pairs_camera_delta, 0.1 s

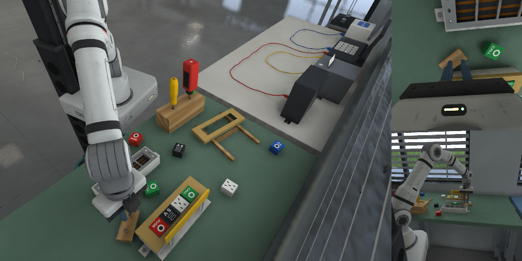R -172 206 587, -6 68 73, 62 -54 56, 20. Camera 631, 7 -69 -72

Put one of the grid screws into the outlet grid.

position x=-1 y=+7 z=+12
